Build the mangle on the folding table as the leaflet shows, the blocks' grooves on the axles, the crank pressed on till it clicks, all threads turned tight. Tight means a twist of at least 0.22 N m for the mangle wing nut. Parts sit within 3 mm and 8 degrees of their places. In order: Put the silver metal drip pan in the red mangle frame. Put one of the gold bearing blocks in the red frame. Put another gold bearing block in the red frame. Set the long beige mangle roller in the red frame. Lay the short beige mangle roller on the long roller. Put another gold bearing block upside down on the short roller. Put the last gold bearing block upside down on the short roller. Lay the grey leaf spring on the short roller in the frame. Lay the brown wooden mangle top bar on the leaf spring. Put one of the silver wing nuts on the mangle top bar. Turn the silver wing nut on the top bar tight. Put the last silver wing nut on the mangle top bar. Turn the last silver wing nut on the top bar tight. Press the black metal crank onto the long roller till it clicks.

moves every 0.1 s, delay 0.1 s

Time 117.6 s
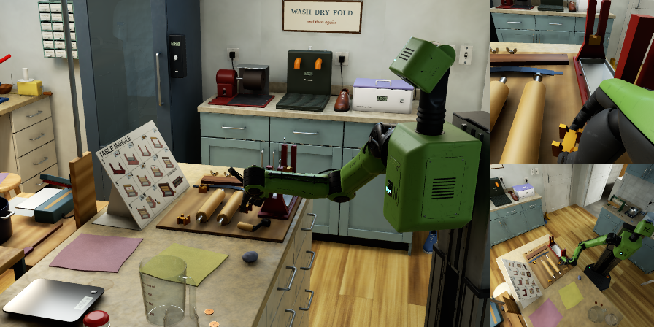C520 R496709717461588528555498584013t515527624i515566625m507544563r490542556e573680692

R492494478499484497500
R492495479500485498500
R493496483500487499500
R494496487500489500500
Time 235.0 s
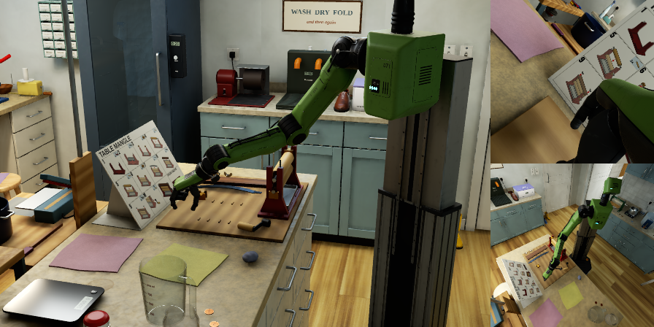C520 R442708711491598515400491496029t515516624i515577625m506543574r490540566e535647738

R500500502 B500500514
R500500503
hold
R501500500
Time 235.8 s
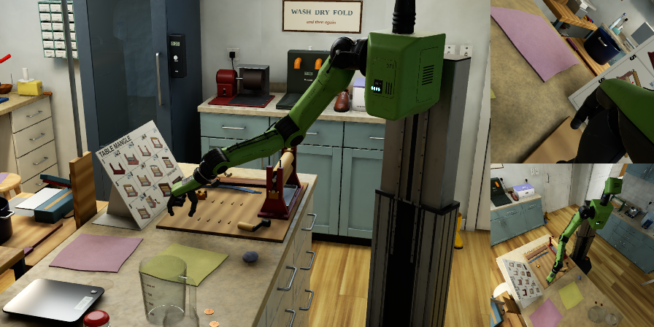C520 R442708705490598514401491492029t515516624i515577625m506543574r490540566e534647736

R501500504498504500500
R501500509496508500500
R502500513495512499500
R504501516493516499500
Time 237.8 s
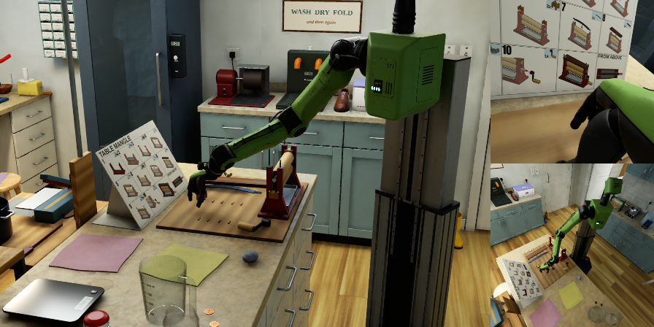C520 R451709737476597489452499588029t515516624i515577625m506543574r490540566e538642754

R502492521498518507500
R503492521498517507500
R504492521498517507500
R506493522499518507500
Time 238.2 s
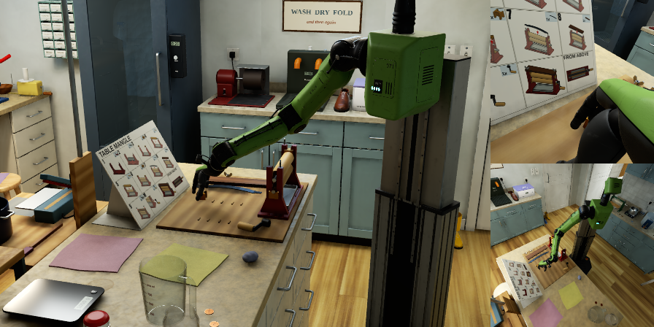C520 R452706746464593493477499597029t515516624i515577625m506543574r490540566e538640757

R509496523499518507500
R513500523499518506500
R516504523500516505500
R518506521500514504500
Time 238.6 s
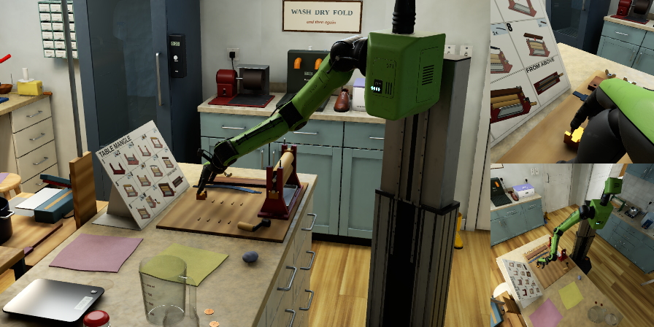C520 R456705756454589502503499600029t515516624i515577625m506543574r490540566e540639760

R517507517501511503500
R513506512500508502500
R508504507500505501500
hold
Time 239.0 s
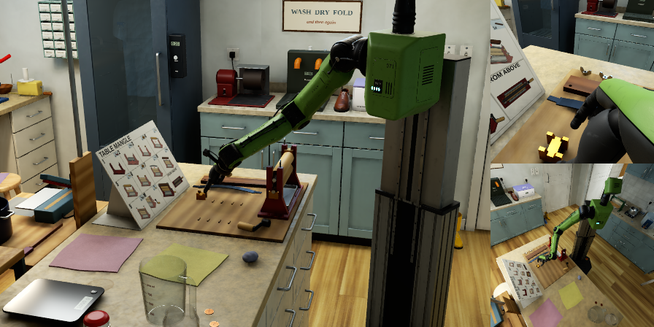C520 R462708763452587510518499598029t515516624i515577625m506543574r490540566e542639762

hold
hold
R498505500500500498500
R495510500499500497500
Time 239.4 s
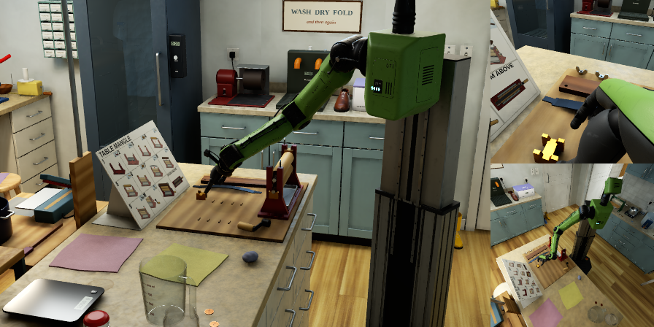C520 R462709763452587510518499598029t515516624i515577625m506543574r490540566e542639761

R494512500499500497500
R495511501499500497500
R495510501499500497500
R495510501499500497500
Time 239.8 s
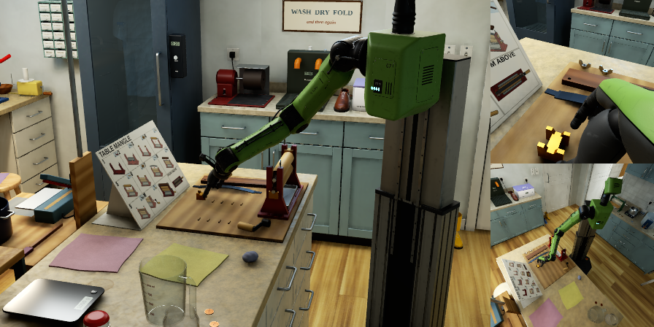C520 R460714763457590508518500598029t515516624i515577625m506543574r490540566e539641756

R495509501499500497500
R496508500
R498504500499500499500
hold
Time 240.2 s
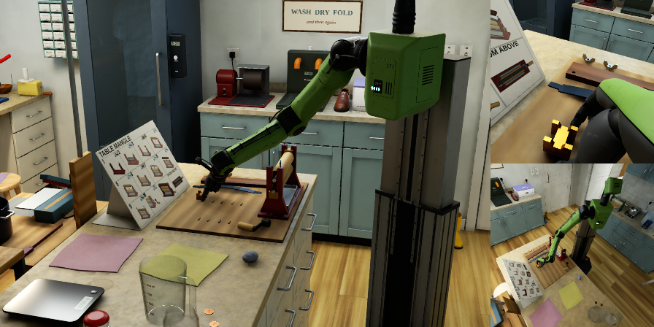C520 R458717763459591507518500598028t515517624i515578625m506543574r490540566e537642752

hold
Rt500499501
Rt500503501i500496501
Rt500511500i500489500
Rt500512500i500488500
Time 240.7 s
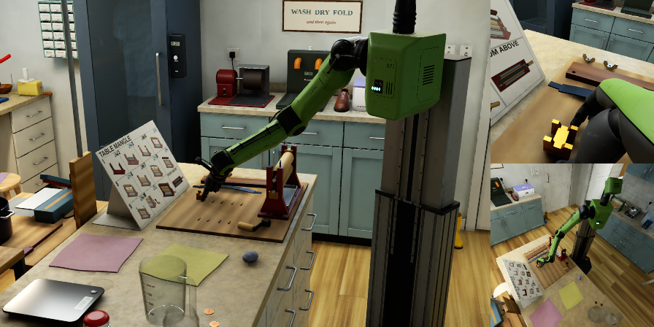C520 R458717763459591507518501598027t515518625i515577626m506543574r490540566e537642752

Rt500512500i500486500
Rt500503499i501494499m500500499r500500499
Rm500500498r500501498
Rt500506498i501493498m500500497r500500497
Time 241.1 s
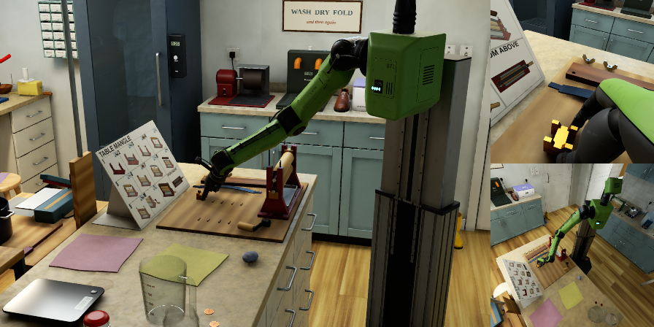C520 R458716764459591507518500598015t516526625i515569626m507543574r490540565e537642753

Ri500494499m500500497r500500497
R500501500
hold
hold
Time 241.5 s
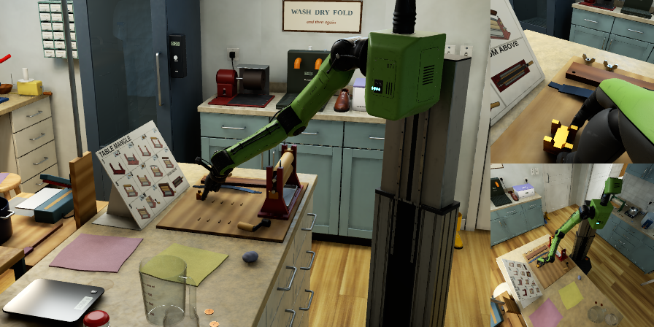C520 R458717764459591507518500598014t515527624i516568626m507543570r490540562e537642753

R498498501500500500500
R495495501501500500500
R493492501
R493492501501501501500
R493493501
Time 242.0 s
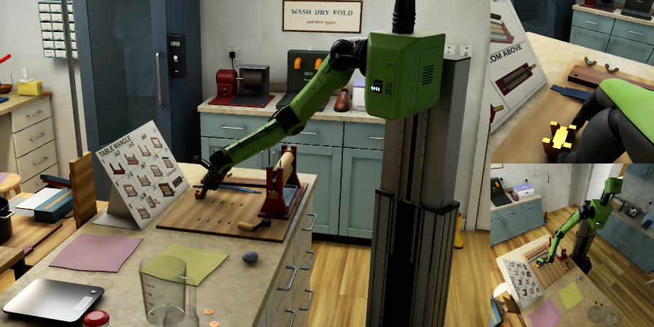C520 R456715764459591508519499598014t515527624i515568626m507543570r490540562e536641752

R492494501
R492495501
R492497501500500500500
R492499501
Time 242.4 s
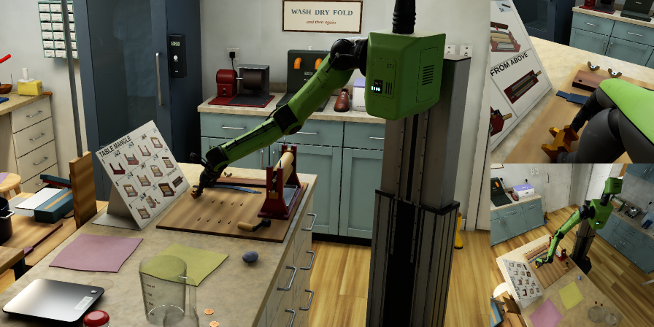C520 R453712765459591509519499598014t515527624i515568626m507543570r490540562e533640751

R493500501499499500500
R494501501
R494501501499499499500
R495502501
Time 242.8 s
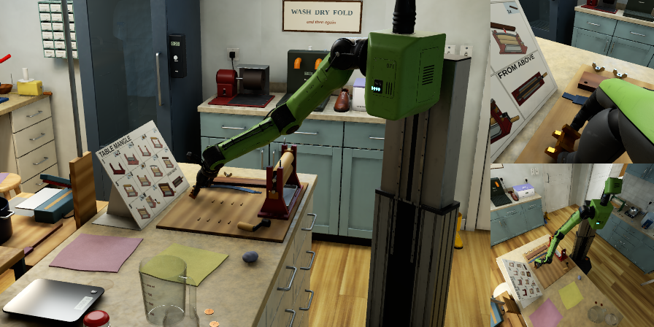C520 R450712765459591507518500598014t515527624i515568626m507543570r490540562e531639749

R496503501
hold
hold
hold
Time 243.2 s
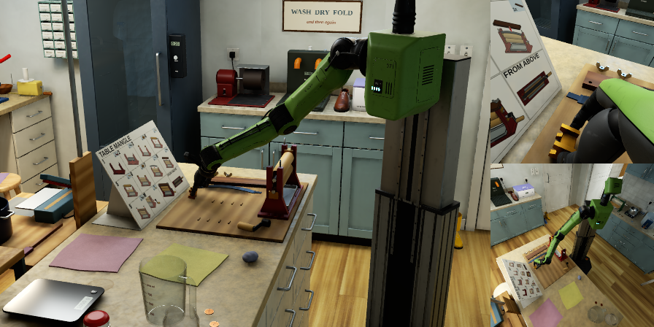C520 R448713765460591506518501598014t515527624i515568626m507543570r490540562e530639748

Rt501511498i501489497m500500499r500501500
Rt502520495i502481494m500501498r500501498
Rt503527491i504473490m500500497
Rt503527491m500500497r500500497
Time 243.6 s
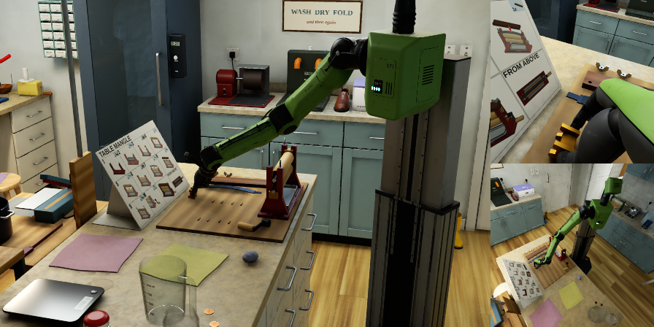C520 R448713765460591506518501598012t516528624i515567625m507544569r490541561e530639748

Rm500500497r500501497
Rm500500497
Rm500500497r500501498
hold
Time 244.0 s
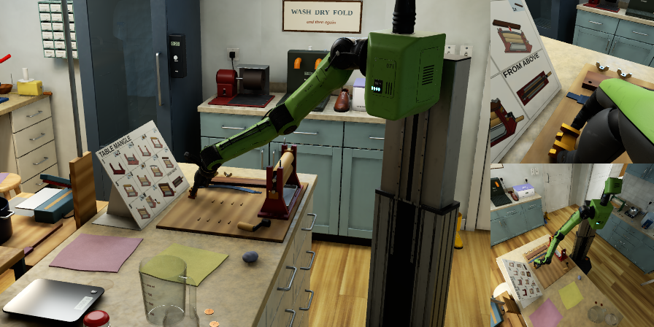C520 R448713765460591506518501598012t516528624i515567625m507544565r490542558e530639748

Rm500501498r500501498
R500497500
R500491499501500502500
R501486497502499503500
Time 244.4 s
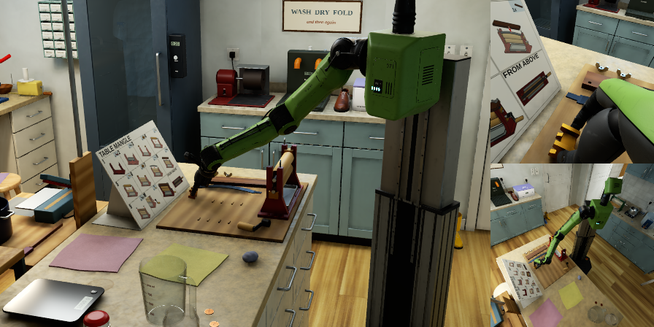C520 R448712765459591507518500598012t516528624i515567625m507545563r490543556e531639749

R502486492502497502500
R505489483501493499500
R509494474501488496500
R513497468501484494500
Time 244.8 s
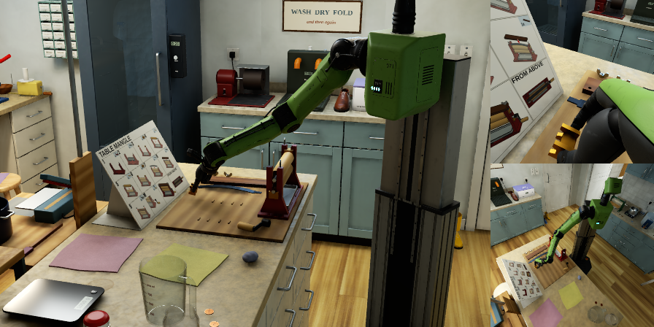C520 R451707759459591505508498600012t516528624i515567625m507545563r490543555e534639753

R515499468501483493500
R516499470501483493500
R515498472501483493500
R515498474502483493500
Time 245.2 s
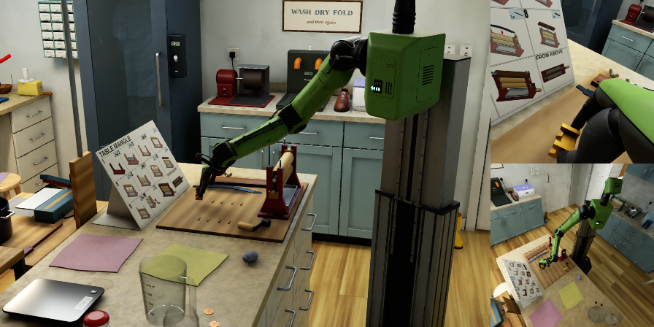C520 R457706746469595497483497598012t516528624i515567625m507545563r490543555e540641756

R514498476502483493500
R514498477502483493500
R514497478502483494500
R514497481503483494500t501526491
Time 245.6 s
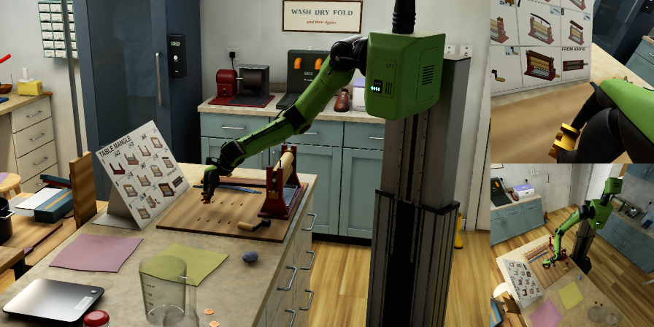C520 R464705736479598494459497591012t516528624i515567625m507545563r490543555e543642758

R513497482503482494500
R512498483503482494500
R512498483503483495500
R513498483503483495500
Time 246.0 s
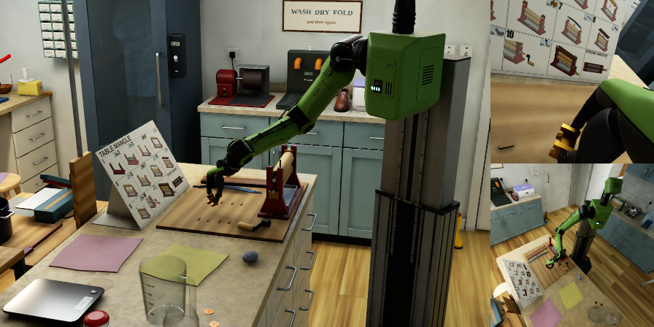C520 R469704729489599495436497577012t515528624i515567625m507545563r490543555e546642760

R513497482503482495500
R513497481503482496500
R514497481502482497500
R513497481501483497500
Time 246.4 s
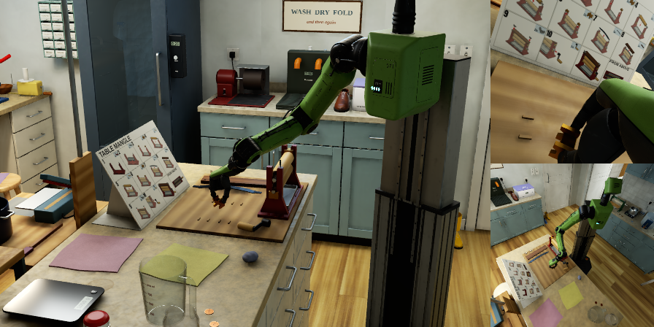C520 R475703722496600497418499558012t515528624i515567625m507545563r490543555e550643761

R512496482501485498500
R510497485501488498500
R508498488500491499500
R505499491500494500500
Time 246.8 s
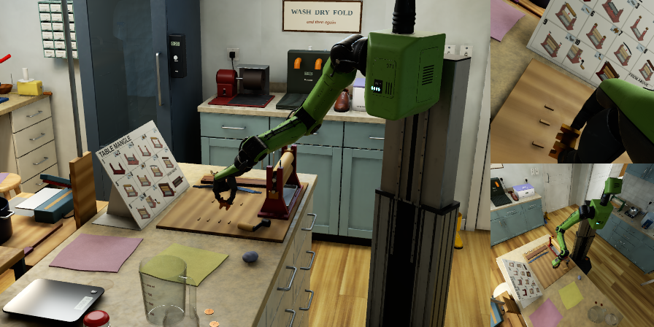C520 R479701716499600498409500542012t515528624i515567625m507545563r490543555e552644762

R503499496500497500500
hold
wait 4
R501501500
hold
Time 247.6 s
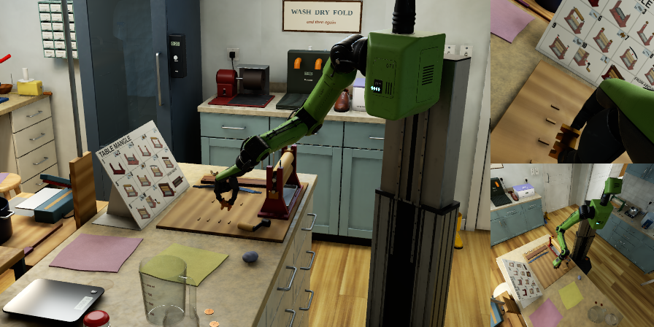C520 R480701715499600498408500539012t515528624i515567625m507545563r490543555e553644762

hold
R500499499500500500500
hold
B500500499
B500500492
B500500478
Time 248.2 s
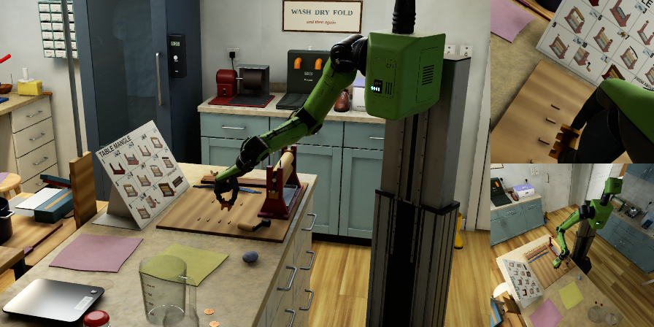C520 R480702715499600498408500540012t515528624i515567625m507545563r490543555e553644762

R501500501t503527490i505474491 B500500461
R501500502 B500500447
B500500437
B500500430
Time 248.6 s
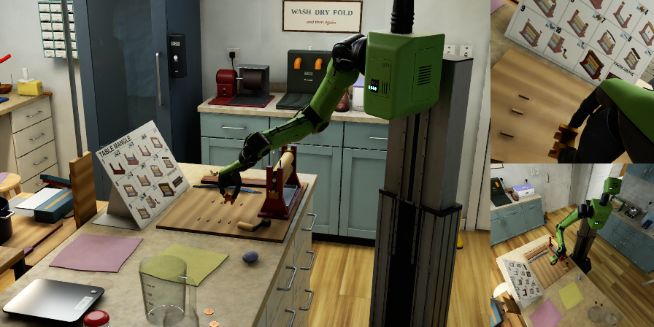C520 R484702736499600498415500553012t514529624i519567626m507545563r490543555e563644771

B500500427
R501500500t505525491i500473490 B500500428
B500500433
R500499500 B500500442
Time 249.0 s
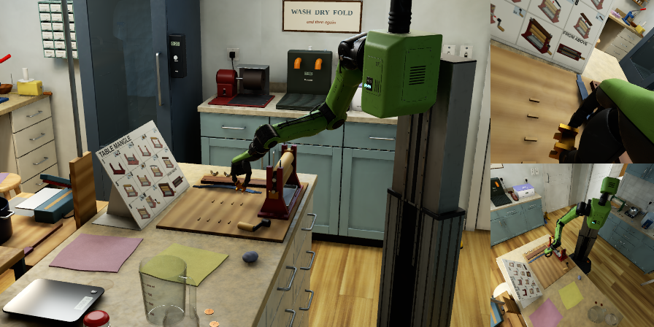C520 R496702763499600498428500569012t515529624i516567626m507545563r490543555e580644782

B500500454
R499499499 B500500469
B500500485
R499499498
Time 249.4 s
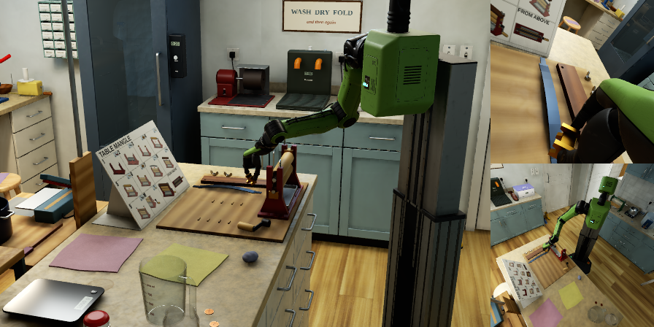C520 R503702775498600498435500576012t516529624i515567625m507545563r490543555e589644785

hold
hold
hold
hold
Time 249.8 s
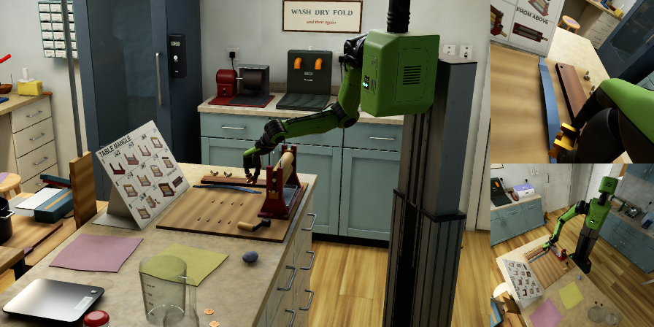C520 R502702775498600498435500576012t516529624i515567625m507545563r490543555e589644785

R502499495501496499500
R503498490501491499500
R504496486502486499500
R504494484503483499500
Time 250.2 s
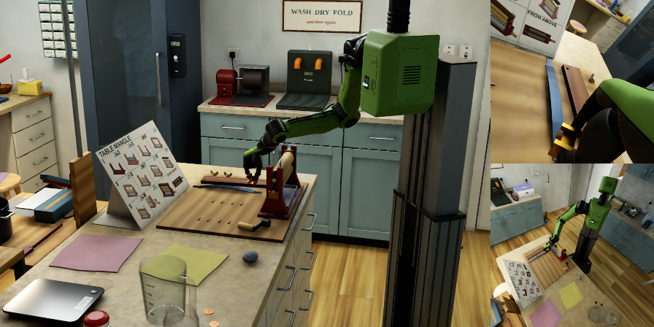C520 R503701771500600500426500568012t516529624i515567625m507545563r490543555e590644785

R503493482503482499500
R502493481503482499500
R501492482504482500500
R499490482504481501500
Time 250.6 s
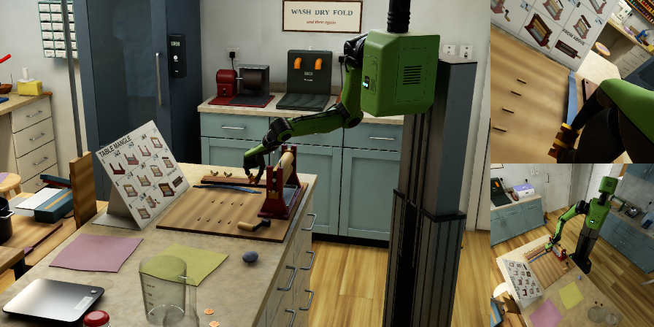C520 R504698764500600505411498546012t516529624i515567625m507545563r490543555e593644785

R499489482504481502500
R499489482504481502500
R500489483505482503500
R500489483505482503500
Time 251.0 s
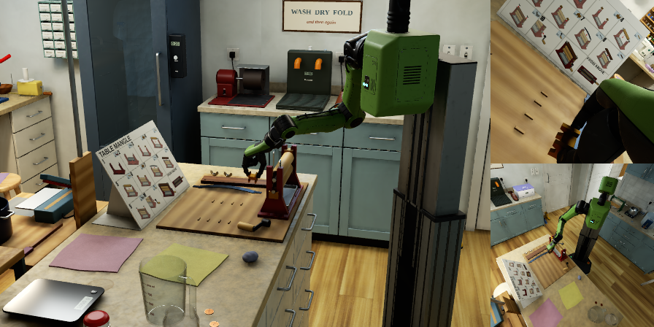C520 R503693758495599511402493520012t516529624i515567625m507545563r490543555e594644785

R499488482505482504500
R500487481505482505500
R501487482505483505500t501526491
R502487482505483505500
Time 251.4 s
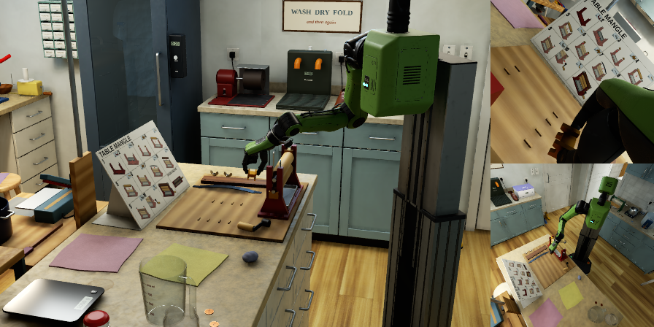C520 R503687750485597517401486493012t516529624i515567625m507545563r490543555e597644785

R502485481506483506500
R503485481506483507500
R504485481506483507500
R505485482506484507500
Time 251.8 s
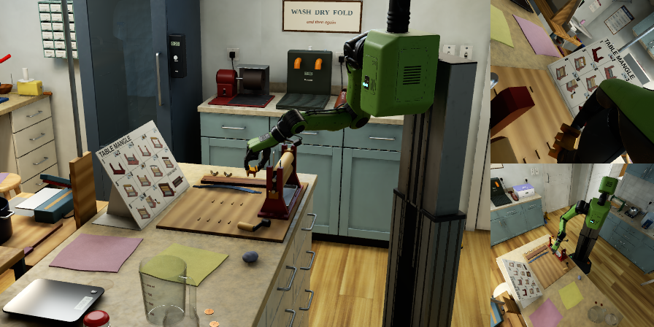C520 R503681743471594520408479467012t516528624i515567625m507545563r490543555e600644784

R506485482506484508500
R507485482507484508500
R508485483507484509500
R509484484507485509500
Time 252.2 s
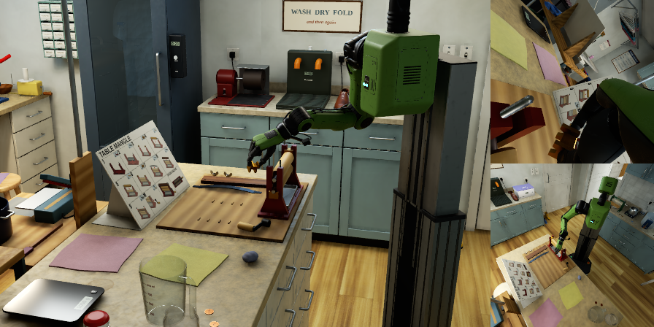C520 R505674735455587521421473444012t516528624i515567625m507545563r490543555e604644783

R510485485508486509500
R511486486509486509500
R511488488510486509500
R512490490511487509500
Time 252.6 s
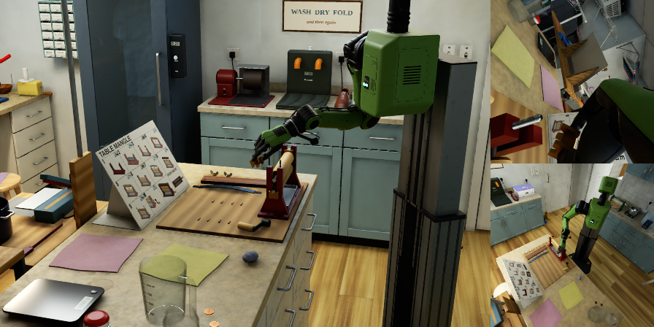C520 R508668729440577521439472426012t516528624i515567625m507545563r490543555e609644783

R513492491511488509500
R514493492512488509500
R515495494513489508500
R516497496513489508500
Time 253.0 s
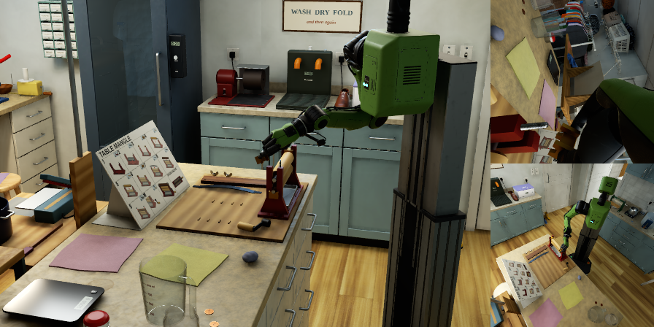C520 R514665726427565522456480413012t516528624i515567625m507545563r490543555e617643781

R517498497514490508500
R517499498514490507500
R517499498513492507500
R515499499512493506500
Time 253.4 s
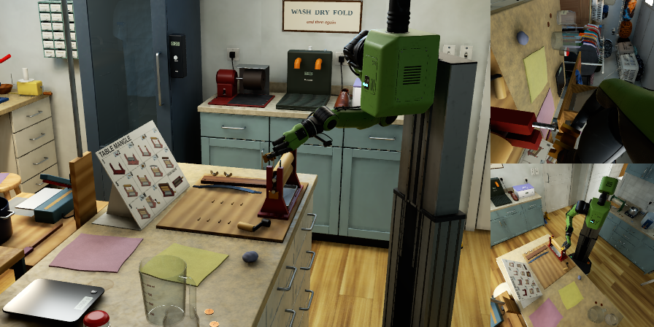C520 R520664725418552523470495405012t516528624i515567625m507545563r490543555e626640779

R512499499509494504500
R509500500506496503500
R504500500503498502500
R501500500
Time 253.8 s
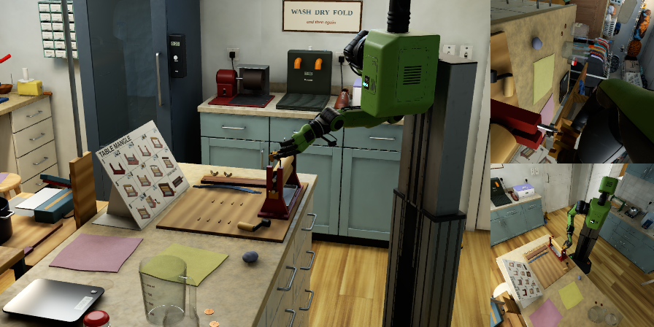C520 R524663725414545522476503403012t516528624i515567625m507545563r490543555e630638778

hold
hold
Rt500526491
hold
B500500499
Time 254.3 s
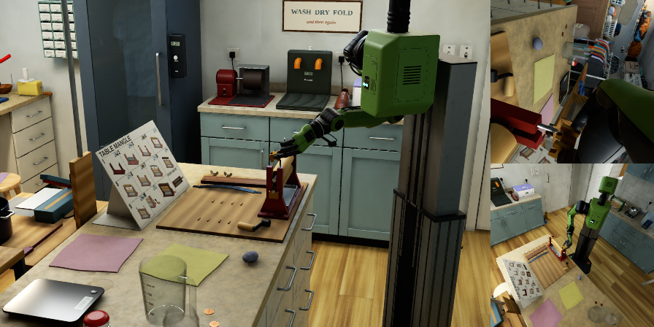C520 R524663725414545522476503403012t515528624i515567625m507545563r490543555e630638778

B500500497
B500500496
hold
hold
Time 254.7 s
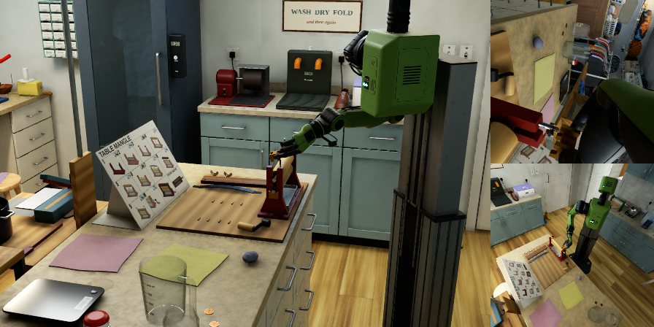C520 R524663726414545523476503403012t514528624i515567625m507545563r490543555e631638778

hold
R500503499500500502500
R500506498500500504500t503526491
R501507498500500505500
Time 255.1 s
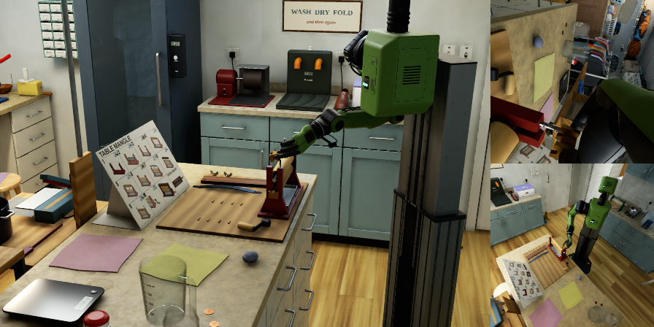C520 R524664725413543523475502403012t514528624i515567625m507545563r490543555e633638776

R501506498500500505500
R501505499500500505500
R500505499500500505500
R500504499500500505500
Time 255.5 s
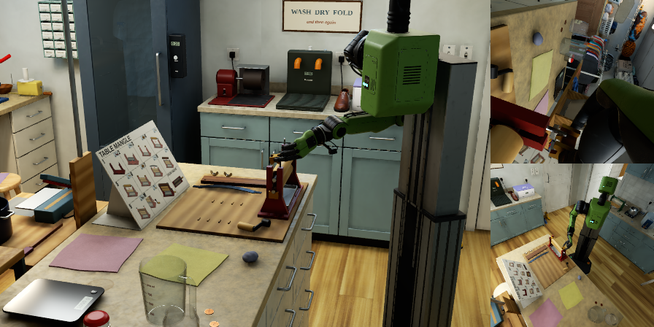C520 R524667725410536523475500403012t514528624i515567625m507545563r490543555e636639772

R500503499500500505500
R501503499501499506500
R501503500501499506500
R501503499500500506500
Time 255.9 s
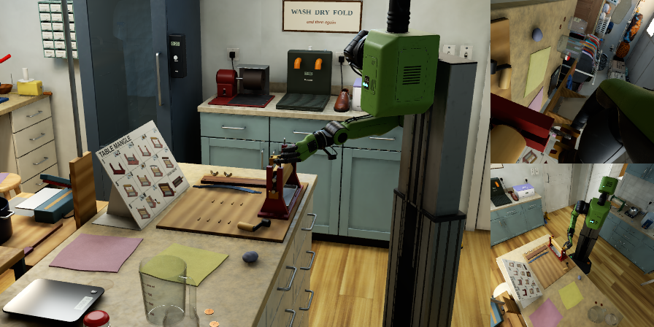C520 R524668724407529523476499403012t514528624i515567625m507545563r490543555e639639769

R500503499500501506500
R500503499500501505500
R501502499500501505500
hold
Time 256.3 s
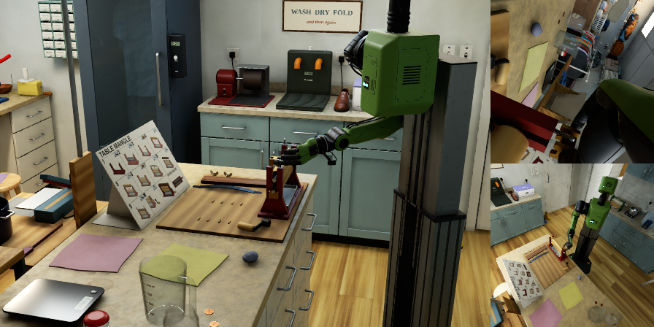C520 R524669724405521524475497403012t514528624i515567625m507545563r490543555e640640765

hold
hold
hold
Rt504526491
R499500500
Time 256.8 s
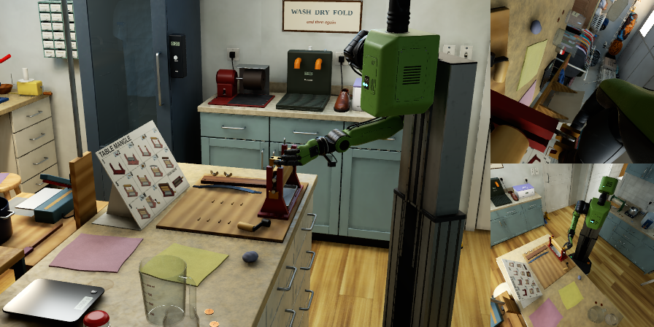C520 R525669724405520524475497403012t515528624i515567625m507545563r490543555e641640764

hold
hold
hold
R500501500502501500500
